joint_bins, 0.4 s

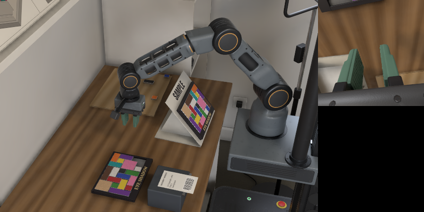R joints -26 34 82 -2 64 118, 532 222 132, 0 -3 -100, 100 -2 0, 28. Torso joints 415. Base. Camera 110 1479 1111, 20 -80 -57, -97 -25 1

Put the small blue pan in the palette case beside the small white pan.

158 101 149 116 137 99 77 128 128 128 128
